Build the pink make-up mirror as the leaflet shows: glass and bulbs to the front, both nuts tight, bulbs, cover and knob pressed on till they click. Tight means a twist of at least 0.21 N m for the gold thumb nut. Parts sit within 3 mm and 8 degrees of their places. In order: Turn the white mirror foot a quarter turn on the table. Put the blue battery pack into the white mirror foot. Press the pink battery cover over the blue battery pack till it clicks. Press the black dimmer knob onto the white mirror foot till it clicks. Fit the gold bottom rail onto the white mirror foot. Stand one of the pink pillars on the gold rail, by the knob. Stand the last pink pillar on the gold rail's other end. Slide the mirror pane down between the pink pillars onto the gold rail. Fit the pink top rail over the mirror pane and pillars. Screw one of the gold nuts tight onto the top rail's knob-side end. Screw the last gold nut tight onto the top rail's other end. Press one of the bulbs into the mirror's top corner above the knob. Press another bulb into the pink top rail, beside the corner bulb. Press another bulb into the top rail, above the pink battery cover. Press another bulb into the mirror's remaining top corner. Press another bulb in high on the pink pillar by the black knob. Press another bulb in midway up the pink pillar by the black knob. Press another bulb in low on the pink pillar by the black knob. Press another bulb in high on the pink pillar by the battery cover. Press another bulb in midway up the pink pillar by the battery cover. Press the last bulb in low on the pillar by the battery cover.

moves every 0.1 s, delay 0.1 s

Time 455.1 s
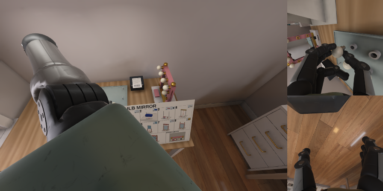C553 R560779170509599490573500568126t500421643i523577645m500578644r477578645e563631173 L439672353577562513437575518026t500528647i523494643m500484647r477522598e402556345 E549553

L498500500503499500500
hold
hold
hold
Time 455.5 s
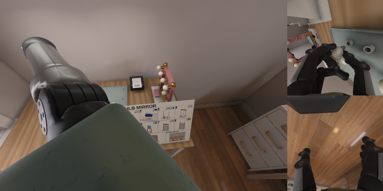C553 R559779170509599490573500568126t500421643i523577645m500578644r477578645e563631173 L437672353577562517436574521026t500528647i523494643m500484647r477522598e401556345 E549553

hold
L502499499
L502500499
hold
hold
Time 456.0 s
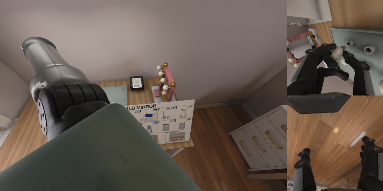C553 R560779170509599490573500568126t500421643i523577645m500578644r477578645e563631173 L437673353577562517436574521026t500528647i523494643m500484647r477522598e401556345 E549553

hold
L500504498
L500508497
L500508497
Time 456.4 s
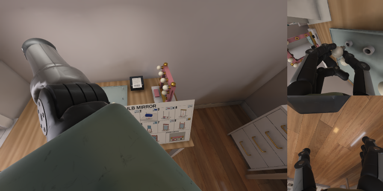C553 R560779170509599490573500568126t500421643i523577645m500578644r477578645e563631173 L437674353577562517436574521026t500528647i523494643m500484647r477522598e401557345 E549553

L501506498
L501503499
hold
hold
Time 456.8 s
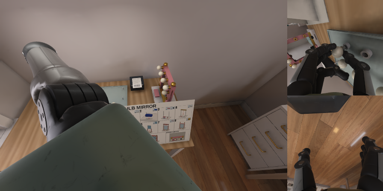C553 R560779170509599490573500568126t500421643i523577645m500578644r477578645e563631173 L438677352577562517436574521026t500528647i523494643m500484647r477522598e400560343 E549553

hold
L499501499
L499503499
L500504499
L501503499
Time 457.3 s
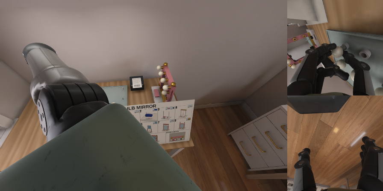C553 R560779170509599490573500568126t500421643i523577645m500578644r477578645e563631173 L437678353577562517436574521026t500528647i523494643m500484647r477522598e400561343 E549553

L500502499
L500500499
hold
hold
Lt500508500i500496500m500496500r500498505
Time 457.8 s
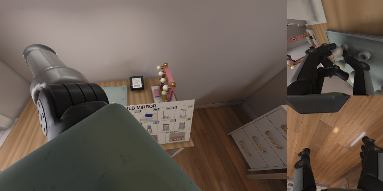C553 R560779170509599490573500568126t500421643i523577645m500578644r477578645e563631173 L437679353577561517436574521026t500528647i523494643m500484647r477522598e399562343 E549553

hold
Lt500507499m500496500r500497506
Lt500505498i500496500m500495500r500497505
Lt500500498i500494501m500495500r500497505
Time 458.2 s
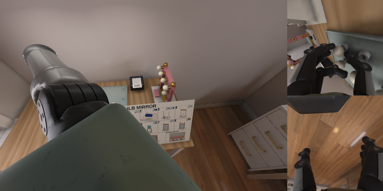C553 R560779170509599490573500568126t500421643i523577645m500578644r477578645e563631173 L437679353577562517436574521036t500534647i523491643m500480647r477520603e399562343 E549553

Lt500497499i500493502m500495500r500497505
Lt500496499i500492502m500495500r500497505
Li500492502m500495500r500496505
Li500493502m500495500r500496505
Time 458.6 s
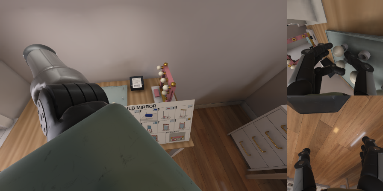C553 R560779170509599490573500568126t500421643i523577645m500578644r477578645e563631173 L437679352577562517436574521041t500534645i523484645m500475647r477517609e399562343 E549553

Lt500498500i500493501m500495500r500496505
Li500494501m500495500r500496505
Li500494500m500495500r500496505
L499498499m500502500r500479523
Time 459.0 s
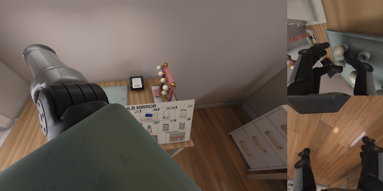C553 R560779170509599490573500568126t500421643i523577645m500578644r477578645e563631173 L437679353577562517436574521046t500531645i523474647m500468647r477511616e399562343 E549553

L490493500r500463530
L481487500501501501500r500468523
L480479497506505504500r500478510
L484475493512510507500r500490503
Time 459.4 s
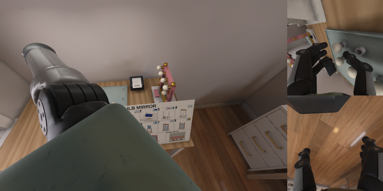C553 R560779170509599490573500568126t500421643i523577645m500578644r477578645e563631173 L432675353576562517435573524043t500531645i523471647m500470647r477478645e400558344 E549553

L494480492516518510500r500495501
L502487493519524513500
L507492496519528513500
L508496498517530513500
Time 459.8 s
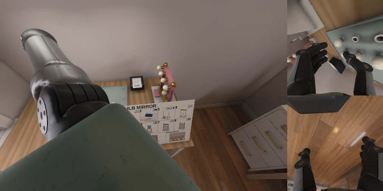C553 R560779171509599490573500568126t500421643i523577645m500578644r477578645e563632173 L429668350571569513436555553043t500531645i523471647m500470647r477472647e405549348 E549553

L508498500516531512500
L509499501515533511500
L509500501513534509500
L510500502512535508500
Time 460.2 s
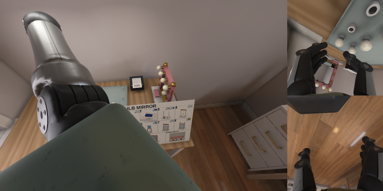C553 R560779170509599490573500568126t500421643i523577645m500578644r477578645e563631173 L432667350561579500463528589043t500531645i523471647m500470647r477471647e412539352 E549553

L510500502511535507500
L510501502510535506500
L509502503509532504500
L508501503507529503500
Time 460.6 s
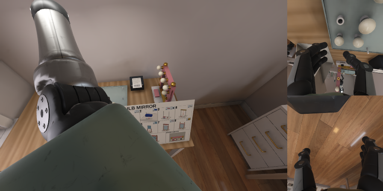C553 R559779170509599490573500568126t500421643i523577645m500578644r477578645e563631173 L436668351549586485513510599043t500531645i523471647m500470647r477471647e422533356 E549553

L505501502505523502500
L504500500503516501500e507497502
Le500497499
L501499499500502500500
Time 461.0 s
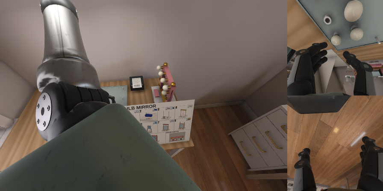C553 R559779170509599490573500568126t500421643i523577645m500578644r477578645e563631173 L438669351540588476546504589043t500531645i523471647m500470647r477471647e428531358 E549553

hold
hold
L500510500500499500500
L499521500500498501500e483518497
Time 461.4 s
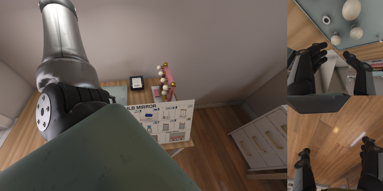C553 R559778170509599490573500568126t500421643i523577645m500578644r477578645e563631173 L439669352540588475547504588043t500531645i523471647m500470647r477471647e428530358 E549553

L498523499e478519494
L499519499500500500500
L500511499
hold
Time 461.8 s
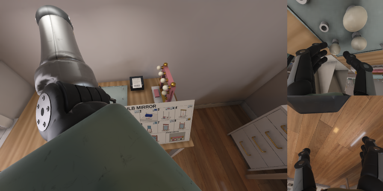C553 R560779170509599490573500568126t500421643i523577645m500578644r477578645e563632173 L439679352540588475546504589043t500531645i523471647m500470647r477471647e420539356 E549553

hold
hold
hold
hold
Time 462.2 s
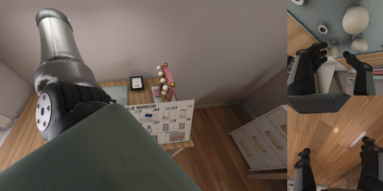C553 R559779170509599490573500568126t500421643i523577645m500578644r477578645e562632173 L438680352540588475546504589043t500531645i523471647m500470647r477471647e419539356 E549553

L499499498
hold
hold
hold
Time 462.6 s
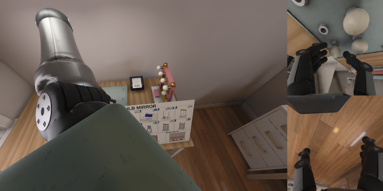C553 R559779170509599490573500568126t500421643i523577645m500578644r477578645e563632173 L438680352540588475546504589043t500531645i523471647m500470647r477471647e419539356 E549553

Lt500496500i500503500m500504500r500504500
Lt500495500i500505500m500506500r500505500
Lt500495500i500505500m500506500r500505500
Lt500495500i500505500m500506500r500505500
Lt500495500i500505500m500506500r500505500
Lt500495500i500505500m500506500r500505500
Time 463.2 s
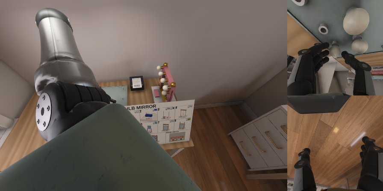C553 R559779170509599490573500568126t500421643i523577645m500578644r477578645e563632173 L438680352540588475546504589031t500526645i523476647m500477647r477477647e419539356 E549553

Lt500495500i500505500m500501500r500505500
Lt500500499i500505500m500501499r500505500
Lt500501500i500505500r500505500
Li500505500r500505500
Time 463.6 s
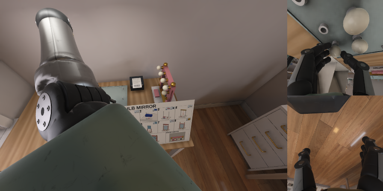C553 R559779170509599490573500568126t500421643i523577645m500578644r477578645e563632173 L438680352540588475546504589027t500523645i523482647m500478648r477483647e419539356 E549553

Li500505500r500505500
Li500500499r500505500
Li500499500r500506500
Lr500506500
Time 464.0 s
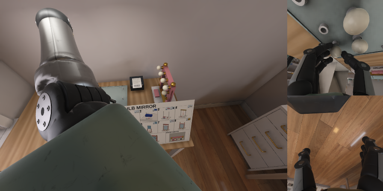C553 R559779170509599490573500568126t500421643i523577645m500578644r477578645e563632173 L438680352540588475546504589028t500525646i523486647m500479647r477489647e419539356 E549553

Lr500506500
Lt500492498i500503499m500503499r500502499
Lt500486495i500507497m500507498r500504497
Lt500482493i500509496m500510497r500505496
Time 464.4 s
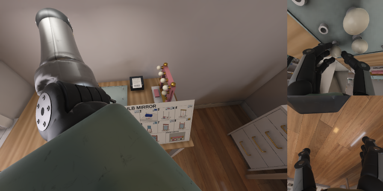C553 R559779170509599490573500568126t500421643i523577645m500578644r477578645e563632173 L438680352540588475546504589027t500524645i523485647m500479647r477495647e419539356 E549553

L500492499i500509497m500511497
L500481499i500510497m500512497r500503499
L500474498m500512496
L500473498t500486495m500513496
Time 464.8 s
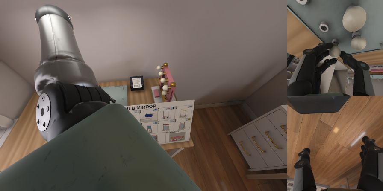C553 R560779170509599490573500568126t500421643i523577645m500578644r477578645e563632173 L438676352540588475546504589024t500520644i523486646m500478647r477499643e422536357 E549553

L500480498
hold
L500498499
hold
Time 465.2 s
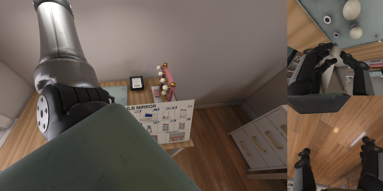C553 R559779171509599490573500568126t500421643i523577645m500578644r477578645e562632174 L438668352540588475546504589024t500520644i523486647m500478647r477500643e425529357 E549553

hold
L512497500500504493500
L526495501501507485500
L540492502503511477500
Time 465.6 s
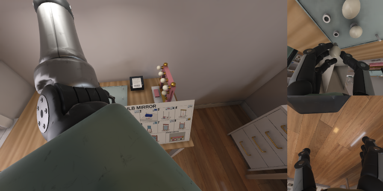C553 R559779170509599490573500568126t500421643i523577645m500578644r477578645e563632173 L440668352543587474548503588024t500520644i523486647m500478647r477500643e424530357 E549553

L551491503505513470500
L558490504507513466500
L560490503508512464500
L561490503510509464500
